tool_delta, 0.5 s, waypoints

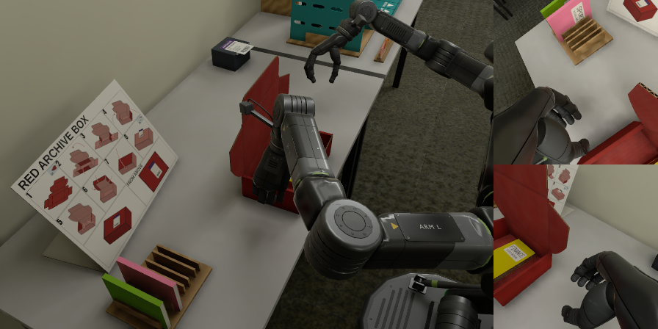R 211 698 1102, -4 91 -42, -100 0 9, 40, tips 15 20 124, 21 74 125, 4 74 125, -13 75 122, -28 77 110. L 26 717 678, 6 91 42, 48 -40 78, 32, tips 15 -23 124, 21 -70 126, 4 -70 125, -12 -69 121, -28 -72 109. Base. Camera 1647, -2 69 72, 100 3 0

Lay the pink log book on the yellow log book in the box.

R500500501500500500501t500500500i500500500m500500499r500499500l500500500 L530390448521499500483t501487497i500508499m500505498r500501500l500501500 B500500500
